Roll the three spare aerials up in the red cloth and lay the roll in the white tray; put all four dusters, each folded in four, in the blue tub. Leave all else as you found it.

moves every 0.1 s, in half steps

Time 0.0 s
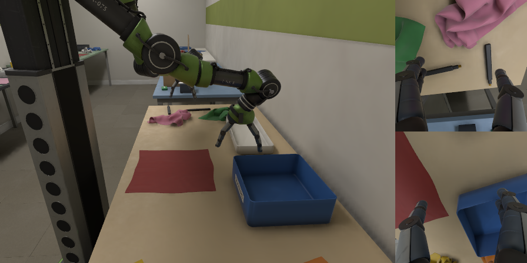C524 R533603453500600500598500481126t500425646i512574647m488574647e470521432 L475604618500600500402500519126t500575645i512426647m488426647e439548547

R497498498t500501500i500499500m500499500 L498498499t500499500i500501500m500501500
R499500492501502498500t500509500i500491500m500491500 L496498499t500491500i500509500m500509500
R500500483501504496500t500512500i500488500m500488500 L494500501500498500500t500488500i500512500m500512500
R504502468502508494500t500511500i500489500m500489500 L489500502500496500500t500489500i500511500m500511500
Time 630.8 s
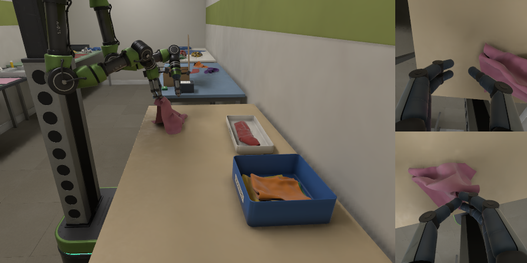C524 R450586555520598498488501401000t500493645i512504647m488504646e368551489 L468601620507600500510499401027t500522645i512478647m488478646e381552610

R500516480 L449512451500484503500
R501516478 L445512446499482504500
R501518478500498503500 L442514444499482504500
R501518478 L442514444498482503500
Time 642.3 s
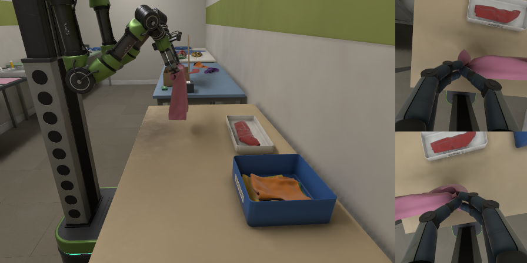C524 R472549531538593501491505400000t500493645i512504647m488504646e383553499 L469549584537593502508499400000t500505645i512495646m488493646e381553608

hold
hold
hold
hold
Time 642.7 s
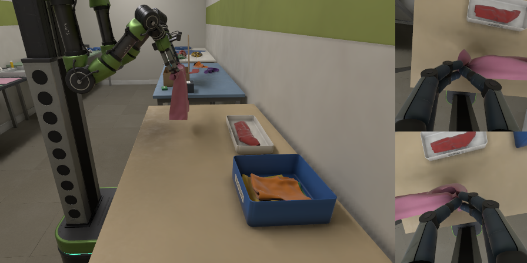C524 R472549531538593501491505400000t500493645i512504647m488504646e383553499 L469549584537593502508499400000t500505645i512495646m488493646e381553608

hold
hold
hold
hold
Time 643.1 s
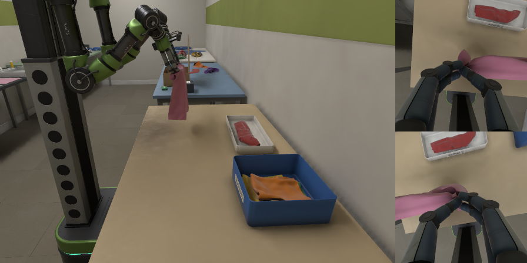C524 R472549531538593501491505400000t500493645i512504647m488504646e383553499 L469549584537593502508499400000t500505645i512495646m488493646e381553608

hold
hold
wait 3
R498500499500498500500 L497500500
R496504499498494499500 L497502500500498500500
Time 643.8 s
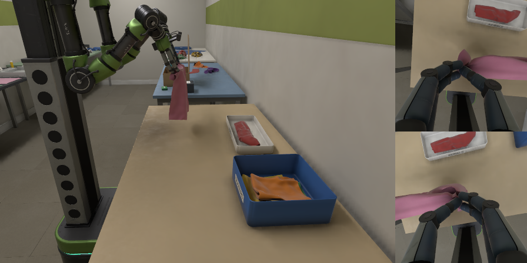C524 R472549531538593502492505400000t500493645i512504647m488504646e383553499 L469549584537593502508499400000t500505645i512495646m488493646e381553608

R496506499498490499500
R496510499498488499500 L496504499500496500500
R496512499497484498500 L494506501500496500500
R494516501498480496500 L494508501499494502500
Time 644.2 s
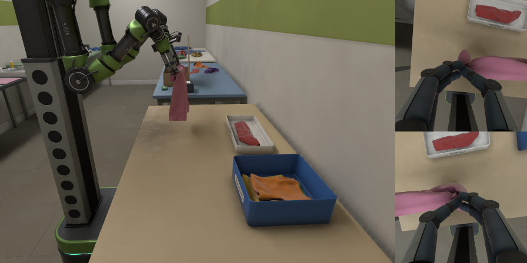C524 R471551531538592503498504400000t500493645i512504647m488504646e383553499 L469550584537593502509499400000t500505645i512495646m488493646e380553608

R494518501496476495500 L494510501499494502500
R493520502495474496500 L494510501499494502500
R494520501495474496500 L493510500500492500500
R494520501495474496500 L494510501500492500500
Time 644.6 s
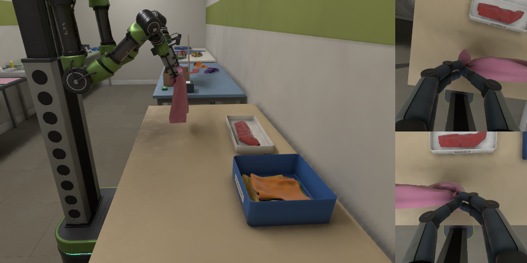C524 R471554532540592506512502401000t500493645i512504647m488504646e381553498 L468552584536593503513498401000t500505645i512495646m488493646e378553608

R494522501496474495500 L496510499500492500500
R493522502495472496500 L494510498499494502500
R493522502495472496500 L494512498499494502500
R493520502497472498500 L493512500499492502500
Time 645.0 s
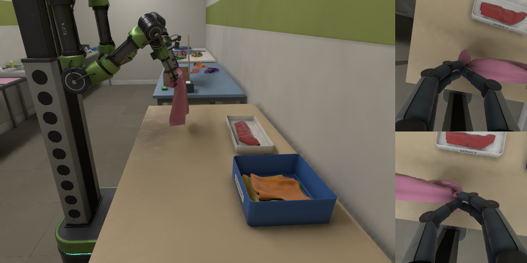C524 R470558532540591510527499404000t500493645i512504647m488504646e380553498 L468554584535593504517498402000t500505645i512495646m488493646e376553608

R494520501498472496500 L494512501499492502500
R494520501496474495500 L494510501500492500500
R494518501496476495500 L496508499500494500500
R494518501497478498500 L496508499500494500500
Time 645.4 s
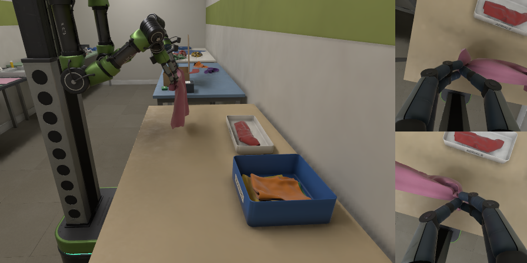C524 R470561532541590515541496409000t500493645i512504647m488504646e380553498 L467556584535594505521498402000t500505645i512495646m488493646e374553609

R496514502497480498500 L496506499
R496512502497484498500 L494506501499496502500
R496508502498488499500 L496504499
R497506500498490499500
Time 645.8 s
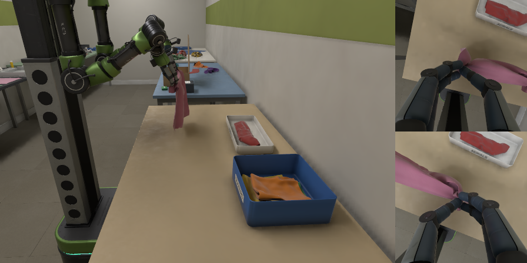C524 R469564533540590517550494414000t500493645i512504647m488504646e380553498 L467557584534594506524498403000t500505645i512495646m488493646e373553609

L497502500500498500500
L497500500
R497500500
hold
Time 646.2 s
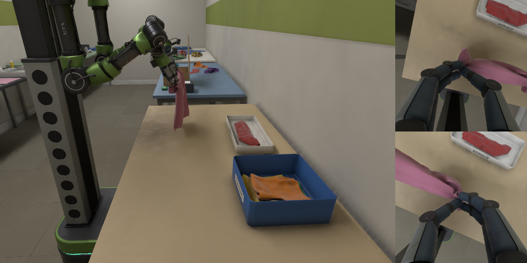C524 R469564533540590518553494415000t500493645i512504647m488504646e380553498 L467557584534594506525498403000t500505645i512495646m488493646e372553609

hold
hold
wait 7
R506512499500502500500 L506512499500500503500
R514526498500502503500 L514524498499500504500
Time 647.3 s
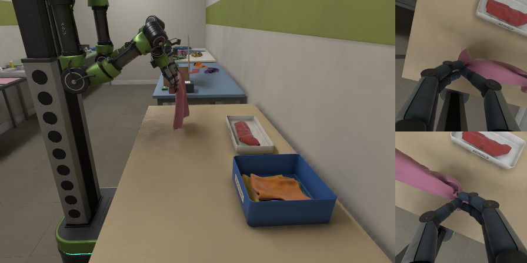C524 R470565533540590518552494415000t500493645i512504647m488504646e380553498 L467558584533594506525498403000t500505645i512495646m488493646e373553609

R524538495499504504500 L524534498498500506500
R529540494499504504500 L531536496498500506500
R539538492499504504500 L539536492500502507500
R544534491498504506500 L546534489500502507500
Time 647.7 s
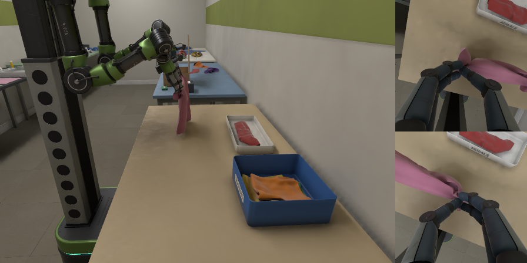C524 R475572532537591517551495414000t500493645i512504647m488504646e383553498 L473564583529596505524498403000t500505645i512495646m488493646e376553608

R552532487498504506500 L554532488500504507500
R558532486497504508500 L562530487498504506500
R562532484497506508500 L568532486497504508500
R564532485497506508500 L569534485498502509500
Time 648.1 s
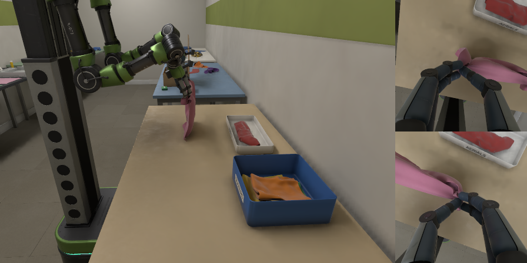C524 R485578529534593514548496413000t500493645i512504647m488504646e392552499 L483570581525597504522498403000t500505645i512495646m488493646e386552607

R562536487497506508500 L568538486498504509500
R558540489497504508500 L564542488500504507500
R554546491497504508500 L562548491498504506500
R552548494497504508500 L559554495498504506500
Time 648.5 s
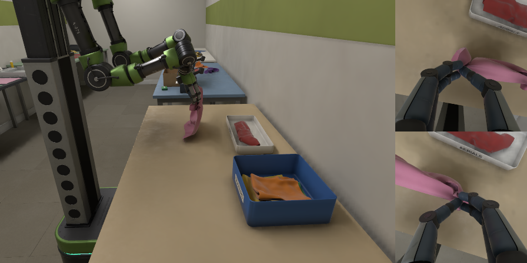C524 R495585528529595512546497411000t500493645i512504647m488504646e401550500 L494578579520598503520499402000t500505645i512495646m488493646e397550606

R551550496496506509500 L557556498500504507500
R550552500496506509500 L556558499500504507500
R549552502497506510500 L554558501500504507500
R547550501498504509500 L556558502498504506500
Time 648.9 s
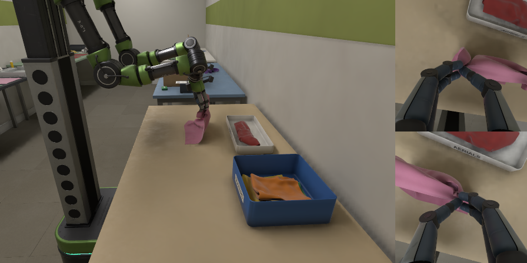C524 R503594527524597509544498410000t500493645i512504647m488504646e410548500 L504588578516599502518499402000t500505645i512495646m488493646e406548605

R547544501497504508500 L555552504498502506500
R547538501497504508500 L555546504499502504500
R548532503497504508500 L556538502499504504500
R548528503498506506500 L556532502499504504500
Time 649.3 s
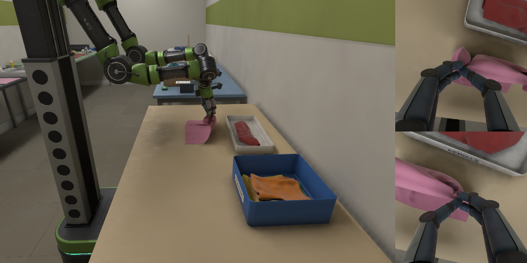C524 R511600528519598507542498409000t500493645i512504647m488504646e420544501 L513595579512599501516499401000t500505645i512495646m488493646e416544604

R546524502499506504500 L554528501499504504500
R544520501498506503500 L553522503499504504500
R542516501498504503500 L550518503500504503500
R536512502 L545514504500504503500
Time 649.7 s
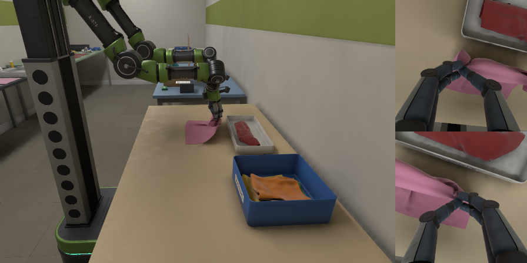C524 R519604528517598506539498408000t500493645i512504647m488504646e429539502 L522600579509600501514499401000t500505645i512495646m488493646e427537604

R524506501499502502500 L530508503
hold
hold
L497498500
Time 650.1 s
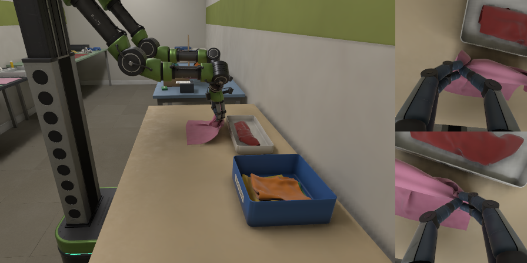C524 R522605528516599505538498408000t500493645i512504647m488504646e433536502 L525601579509600501513500401000t500505645i512495646m488493646e432534604

hold
hold
R491500498499500504500 L488502499500500503500
R484502498497500508500 L480504497500500507500
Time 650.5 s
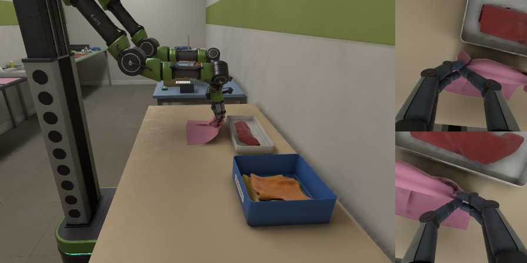C524 R521605528515599505538499408000t500493645i512504647m488504646e433536502 L525601579508600501513500401000t500505645i512495646m488493646e432534604

R475504496496500512500 L470508497499500512500
R471506496495500514500 L465510496499500512500
R468508496496500515500 L461514496498502513500
R465508496495500516500 L460516497499502514500
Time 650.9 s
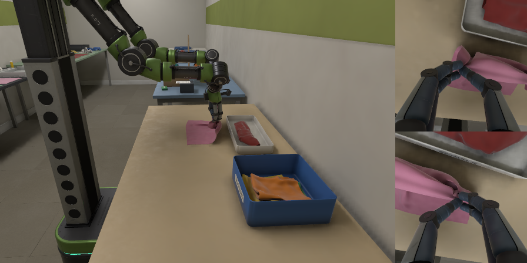C524 R517606527508600503538499408000t500493645i512504647m488504646e433536502 L519603578501600500513500401000t500505645i512495646m488493646e431535604

R464512495495500516500 L460518497498502516500
R464516495495500516500 L457520497498502516500
R462518497495500516500 L457524497498502516500
R462520497494500518500 L455526496498502516500
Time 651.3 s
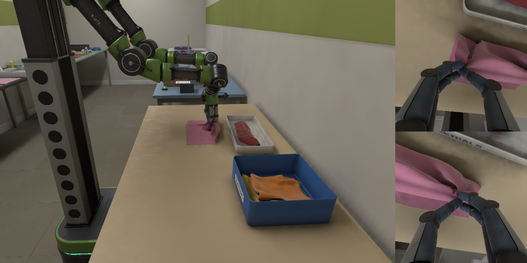C524 R511609526499600500538500408000t500493645i512504647m488504646e433536503 L512607578492600499512500401000t500505645i512495646m488493646e430536604

R460522497494500518500 L455528496500502517500
R460524497494500518500 L454530498500504517500
R457524497492500517500 L454528498500504517500
R457522497494500515500 L451528498498504516500
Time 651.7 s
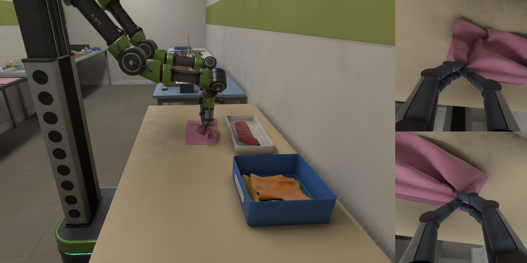C524 R504613526488599496538501408000t500493645i512504647m488504646e434536503 L505612577483598499510501400000t500505645i512495646m488493646e429536603

R452520497495500514500 L450526497499502514500
R450518497496500512500 L445524496499502512500
R448518496497500510500 L445520496500502510500
R450516497497500508500 L445520496498502509500
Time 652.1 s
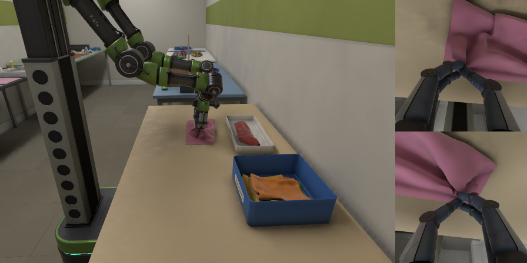C524 R496617525482598494538501408000t500493645i512504647m488504646e430538503 L496616577476597499509501400000t500505645i512495646m488493646e426538603

R454518498497500508500 L452520497498502509500
R461518498497500508500 L458522499
R471522498 L471524498
R481524498 L480526500
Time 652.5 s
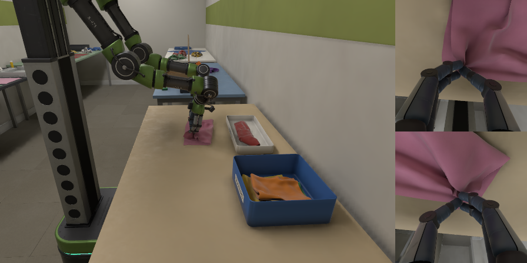C524 R490620525478597492538501407000t500493645i512504647m488504646e427540503 L490620576473596498508500400000t500505645i512495646m488493646e422541604

R488526499501500498500 L487528500501500496500
R491526498501500496500 L490528500500500493500
R494518498 L493520500
R496510499 L496510499
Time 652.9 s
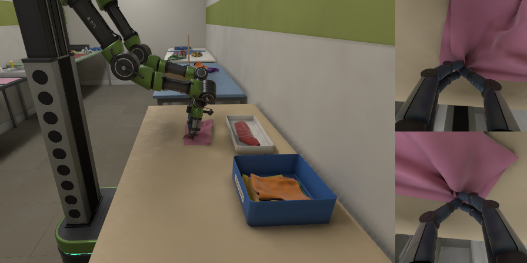C524 R489624525480598493538501408000t500493645i512504647m488504646e426541503 L489624576475597498508500400000t500505645i512495646m488493646e420542604

R497504500501500498500
hold
hold
hold
hold
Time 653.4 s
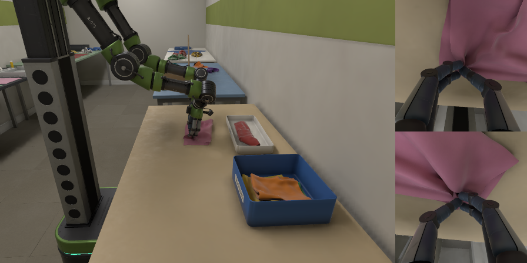C524 R489624525480598493538501407000t500493645i512504647m488504646e426541503 L489624576476597498508500400000t500505645i512495646m488493646e420542604

R506486499501500496500 L504486501501500496500
R513472500502502491500 L513474502502500491500
R522464501504504488500 L523464502501500488500
R526462502504504488500 L528462503501500486500
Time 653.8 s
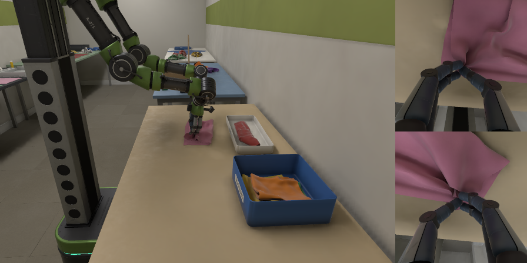C524 R492621525484599495537501407000t500493645i512504647m488504646e424542503 L492621577480598499508500400000t500505645i512495646m488493646e419542604

R533470502504506485500 L533470502501500486500
R539480502504506485500 L538480503502500484500
R543490503504506485500 L542490504502500484500
R548496503504508488500 L545496504500500483500
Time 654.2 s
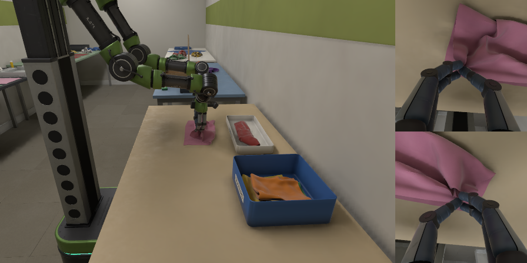C524 R498618525492600497534500406000t500493645i512504647m488504646e425542502 L499618577489599500508500400000t500505645i512495646m488493646e419542604

R549500505504508488500 L546500505500500483500
R549502502503508490500 L546504505502500484500
R546506502503506490500 L545506504501500486500
R542508501502506491500 L538510503501500488500
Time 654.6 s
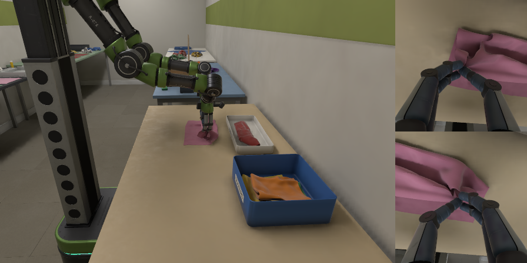C524 R507619526498600499530500405000t500493645i512504647m488504646e430539502 L507619578497600500508500400000t500505645i512495646m488493646e423540604

R527506500500504493500 L524506501
R513502500501502496500
L503500500500500497500
hold
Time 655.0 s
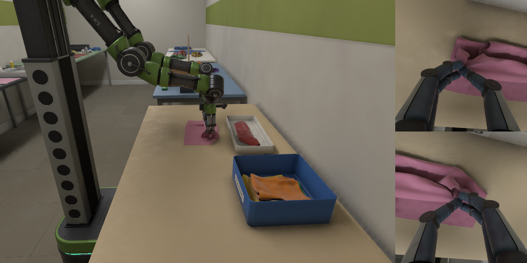C524 R510619526500600500529500404000t500493645i512504647m488504646e432537502 L509619578500600500508500400000t500505645i512495646m488493646e425539603

L497498500
hold
hold
Rt500523486i500481489m500483491 Lt500477486i500516492m500518491
Rt500509494i500495495m500496496 Lt500492494i500504497m500506496
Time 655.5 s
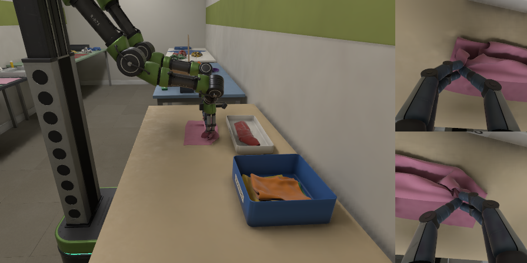C524 R510619526500600500528500404000t500493645i512504647m488504646e432537502 L509619578500600500508500400000t500505645i512495646m488493646e425539604

R497498500t500491500i500511499m500512500 Lt500510499i500489500m500492499
Rt500485501i500517500m500516501 Lt500517501i500484501m500486501
Rt500482502i500518501m500518502 Lt500518502i500483502m500484502
Rt500489501i500511501m500511501 Lt500511501i500490501m500490501
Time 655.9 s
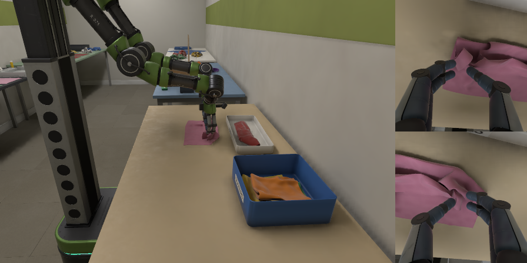C524 R510619526500600500528500404024t500479645i512520646m488519647e432537502 L509619578500600500508500400024t500521645i512480646m488480647e425539604

Rt500497500i500504500m500504500 Lt500504500m500497500
Li500499500
Ri500499500 Li500501500
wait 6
R494492501500502500500 L496492502500502500500
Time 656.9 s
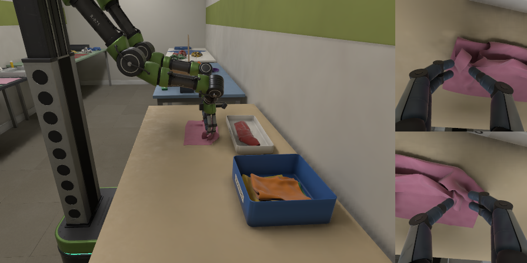C524 R510619526500600500528500404026t500478645i512521646m488521646e432537502 L509619578500600500508500400027t500523645i512479646m488479646e425539604

R490484497500504500500 L492486504
R485474494500506500500 L486476505500504500500
R480468490500510500500 L481470506500506500500
R468468486500514500500 L470468507500510500500
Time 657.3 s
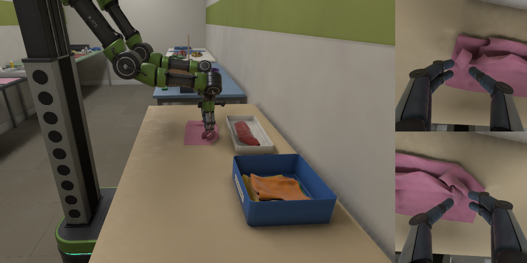C524 R508615525500600500524500403026t500478645i512521646m488521646e428539502 L507616578500600500505500400027t500523645i512479646m488479646e423540604

R454472481500518500500 L460470510500512500500
R441484478500520500500 L446482509500514500500
R432496477500520500500 L437494507500514500500
R425504476500520500500 L431506508500514500500
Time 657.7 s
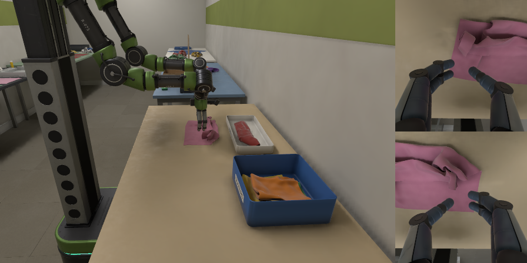C524 R499613522500600500514500401026t500478645i512521646m488521646e417545500 L499613580500600500498500400027t500523645i512479646m488479646e415544605

R425510476500520500500 L432514507500514500500
R437520480500518500500 L444524505500512500500
R452532487500514500500 L458534503500510500500
R469538492500510500500 L473538502
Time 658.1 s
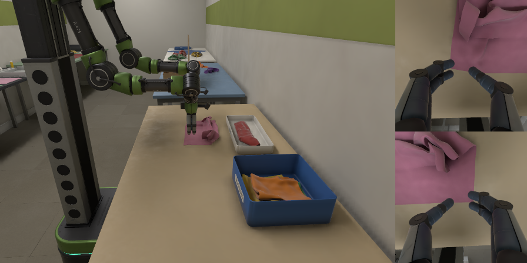C524 R489617519500600500504500400026t500478645i512521646m488521646e404550499 L490618581501600500491500400027t500523645i512479646m488479646e407547606

R479538494500508500500 L483536502500506500500
R485532496 L489530502
R490524497 L492522501
L493512500500502500500
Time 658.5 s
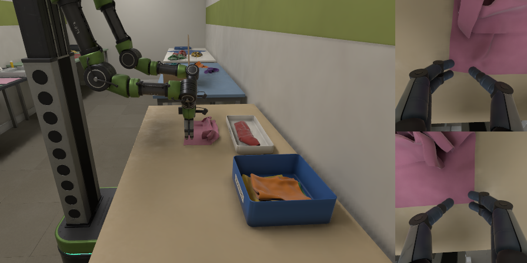C524 R487622518500600500501500400026t500478645i512521646m488521646e402550499 L489623581500600500489500401027t500523645i512479646m488479646e406548606

R496506499
hold
hold
hold
R497508500 L498508499
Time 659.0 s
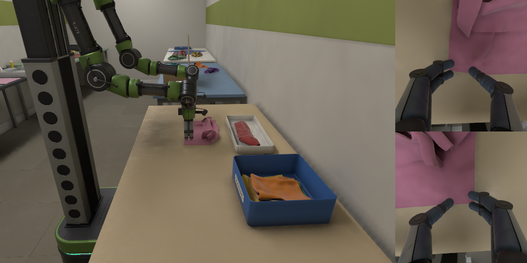C524 R487623518500600500501500400026t500478645i512521646m488521646e402550499 L488623581500600500488500401027t500523645i512479646m488479646e406548606

R494518501 L498518499
R493526500500498500500 L498524499
R493526500 L500524497
L500516497
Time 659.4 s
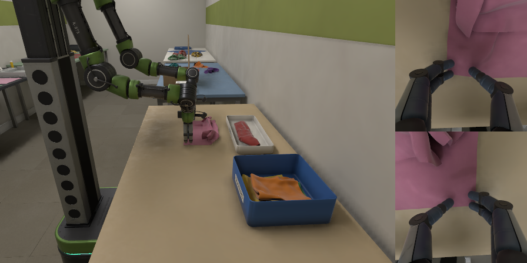C524 R486627518500600500502500400026t500478645i512521646m488521646e402550499 L488627580500600500489500401027t500523645i512479646m488479646e407547606

L498508499
hold
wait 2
R497500500 L497500500
R498502499 L497502500
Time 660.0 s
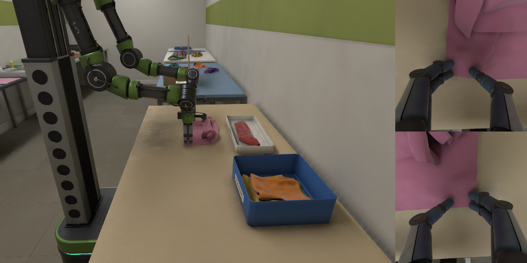C524 R486627518500600500502500400026t500478645i512521646m488521646e402550499 L488628580500600500489500401027t500523645i512479646m488479646e407547606

R498504499 L497504500
R500506500 L500506500
R499506502 Lt500499500
R499506502
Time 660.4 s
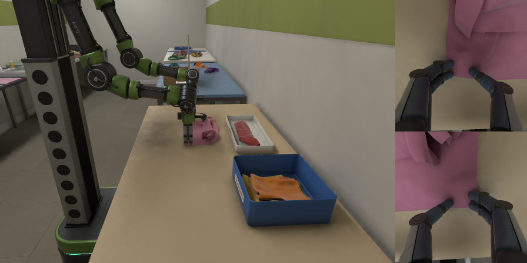C524 R486628518500600500502500400026t500478645i512521646m488521646e402550499 L488628580500600500489500401026t500522645i512479646m488479646e408547606

Li500499501
Rm500500501 Lt500500501
Ri500501501 L497506500m500500501
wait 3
Rt500503501i500497501m500497501 L497506500t500496500i500504500m500504500
R498506503t500504500i500496500m500496500 L497506498t500495500i500505500m500505500
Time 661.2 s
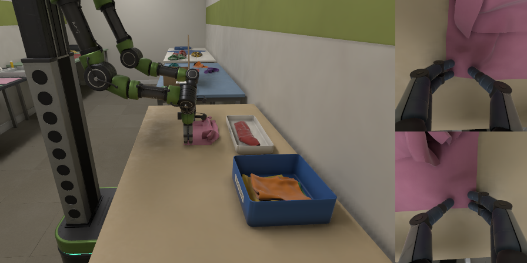C524 R486628518500600500502500400023t500479646i512519647m488520646e403550499 L488628580500600500489500401023t500520646i512481647m488481647e408547605

R498504506t500505500i500495500m500495500 L498504496t500495500i500505500m500505500
R497504508t500505500i500495500m500495500 L496504495t500495500i500505500m500505500
R497504508t500505500i500496500 L496504495t500495500i500505500m500505500
R497504508t500505500i500496500m500496500 L495504494t500495500i500505500m500505500
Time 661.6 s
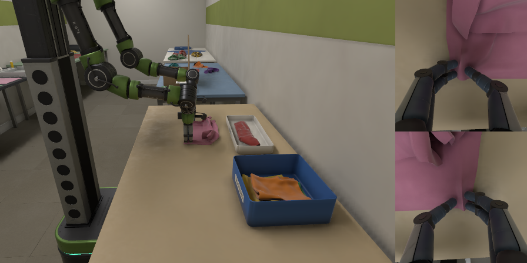C524 R486628519500600500502500400013t500484646i512514646m488514646e403550499 L489628579500600500489500401011t500515646i512486647m488487646e408547605

R497504508t500505500i500496501m500496501 L495504494t500495500i500505500m500505500
R497502508t500505500i500496501 L496504492t500495500i500505500m500505500
R497504508t500505500i500496501m500496501 L495504494t500495500i500505500m500505500
Rt500506500i500495500m500495500 L496504495t500495500i500505500m500505500
